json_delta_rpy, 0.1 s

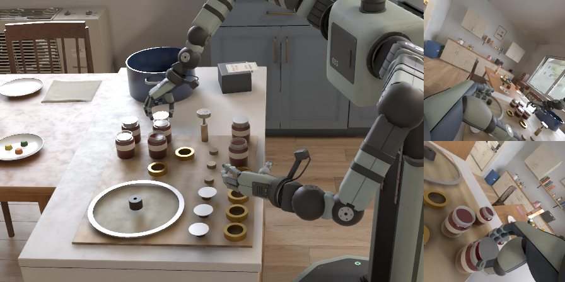R 568 -344 902, 6 3 -100, 100 -4 6, 46, tips 13 9 105, 20 68 105, 5 69 106, -8 34 54. L 483 266 1052, -16 -98 -14, -99 17 -1, 81, tips 13 10 103, 18 -89 104, 3 -89 105, -11 -90 102. Base. Camera 847 1395 1792, -21 -84 -49, -96 27 -5

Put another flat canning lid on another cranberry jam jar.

{"right": {"position": {"x": -0.6, "y": -0.7, "z": -3.9}, "grip": 0.54}}
